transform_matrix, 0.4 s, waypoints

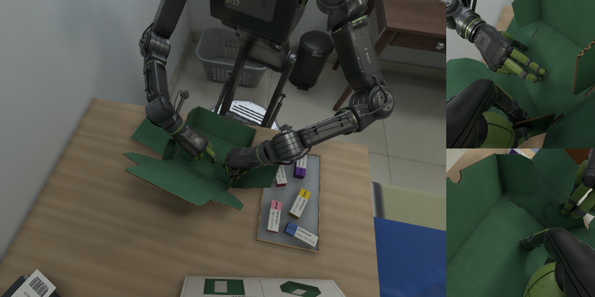R 468 23 15, 1 3 -100, -2 100 3, 96, tips 16 -11 122, 24 104 125, 6 107 125, -10 40 66, -22 39 60. L 503 180 74, 35 1 -94, -4 100 0, 0, tips 13 -39 124, 23 -51 126, 7 -52 123, -10 -43 56, -22 -41 51. Base. Camera 778 271 798, -41 -20 -89, -48 88 2
right matrix: -1.000 -0.021 0.014 0.468 -0.021 0.999 0.028 0.023 -0.015 0.027 -1.000 0.015; gripper: 0.096; thumb: 0.016 -0.011 0.122; index: 0.024 0.104 0.125; middle: 0.006 0.107 0.125; ring: -0.010 0.040 0.066; little: -0.022 0.039 0.060
left matrix: -0.936 -0.042 0.348 0.503 -0.039 0.999 0.014 0.180 -0.349 -0.001 -0.937 0.074; gripper: 0.000; thumb: 0.013 -0.039 0.124; index: 0.023 -0.051 0.126; middle: 0.007 -0.052 0.123; ring: -0.010 -0.043 0.056; little: -0.022 -0.041 0.051
base: 0.000 0.000 0.000

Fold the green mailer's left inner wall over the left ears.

right matrix: -1.000 -0.012 0.004 0.466 -0.012 1.000 0.000 0.022 -0.004 0.000 -1.000 0.003; thumb: 0.018 -0.009 0.122; index: 0.024 0.106 0.125; middle: 0.004 0.108 0.126
left matrix: -0.961 -0.037 0.275 0.477 -0.052 0.997 -0.048 0.179 -0.273 -0.060 -0.960 0.061; thumb: 0.017 -0.064 0.113; index: 0.020 -0.037 0.121; middle: 0.006 -0.045 0.121; little: -0.021 -0.041 0.052
